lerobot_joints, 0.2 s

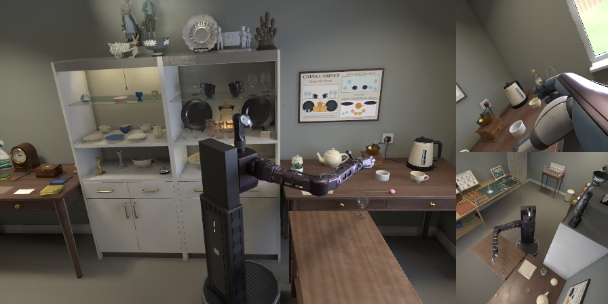R joints 76 81 -73 87 82 -10 79, 603 -424 1080, 72 63 -27, 68 -72 15, 81, tips 13 -11 103, 18 90 104, 3 91 105, -11 91 102, -23 88 85. Torso joints 593. Base. Camera -1007 -1290 1790, 56 75 -35, 78 -62 -6
{"j1.pos": 75.6, "j2.pos": 80.8, "j3.pos": -72.7, "j4.pos": 86.6, "j5.pos": 81.9, "j6.pos": -10.3, "j7.pos": 79.0, "grip.pos": 100, "thumb_x.pos": 13.0, "thumb_y.pos": -11.4, "thumb_z.pos": 103.0, "index_x.pos": 17.5, "index_y.pos": 89.9, "index_z.pos": 103.7, "middle_x.pos": 3.5, "middle_y.pos": 90.6, "middle_z.pos": 104.7, "ring_x.pos": -10.7, "ring_y.pos": 90.5, "ring_z.pos": 102.2, "little_x.pos": -23.5, "little_y.pos": 88.4, "little_z.pos": 85.4, "t1.pos": 592.8, "forward.pos": 0.0, "left.pos": 0.0, "turn_left.pos": 0.0}

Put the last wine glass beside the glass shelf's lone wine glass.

{"j1.pos": 69.9, "j2.pos": 81.2, "j3.pos": -76.6, "j4.pos": 83.0, "j5.pos": 83.7, "j6.pos": -4.4, "j7.pos": 78.2, "grip.pos": 100, "thumb_x.pos": 12.7, "thumb_y.pos": -10.9, "thumb_z.pos": 103.5, "index_x.pos": 17.5, "index_y.pos": 89.9, "index_z.pos": 103.7, "middle_x.pos": 3.5, "middle_y.pos": 90.6, "middle_z.pos": 104.6, "ring_x.pos": -10.6, "ring_y.pos": 89.9, "ring_z.pos": 102.3, "little_x.pos": -24.0, "little_y.pos": 88.5, "little_z.pos": 85.3, "t1.pos": 592.9, "forward.pos": 0.0, "left.pos": 0.0, "turn_left.pos": 0.0}
